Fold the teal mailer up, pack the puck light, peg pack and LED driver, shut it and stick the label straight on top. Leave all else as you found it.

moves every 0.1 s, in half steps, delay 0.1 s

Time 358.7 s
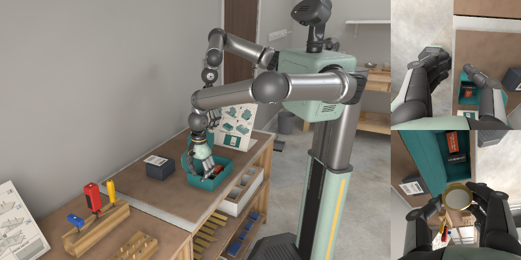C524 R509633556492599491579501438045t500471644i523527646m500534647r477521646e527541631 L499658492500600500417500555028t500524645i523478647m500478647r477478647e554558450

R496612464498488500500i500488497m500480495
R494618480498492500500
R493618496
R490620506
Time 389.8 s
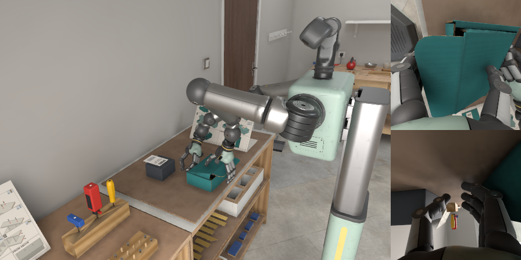C524 R480700574460571442582500443020t500480645i523519647m500518647r477518647e578610606 L522688547477596516422472556124t500572645i523430647m500430647r477430647e502572493

Ri500502501 L486488511
L481496515500500500500
Ri500501501 L479498516500500500500
L476494518497500495500
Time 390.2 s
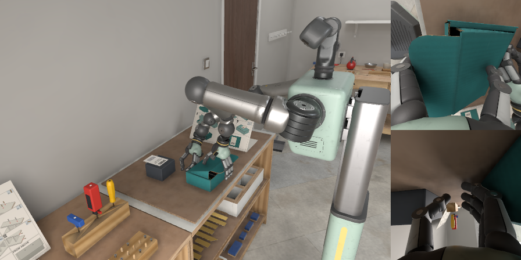C524 R480700574460571442582500443020t500480645i523519647m500518647r477518647e578610606 L519686549482598513421478557125t500572645i523429646m500429646r477429646e501570491

L471492521494500490500
L466492522491500487500i500503501m500503501r500502501
Ri500500499m500503500 L466494522488498484500i500504501r500503501
Rm500505500 L466496522486498483500t500497501i500505502m500504502r500504502
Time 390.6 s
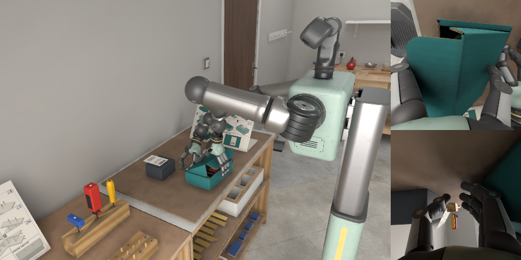C524 R479700575460571441583500444016t500480645i523518647m500514646r477518647e577611605 L514684553490599508420487558126t500574644i523427645m500427646r477427646e501570490

Rm500505500 L477498517491500487500i500505502m500504502
L490498506496500493500t500496502m500504502r500504502
Rm500504501 L498500501t500497501i500503501m500504501
Rm500504501 Lr500503501
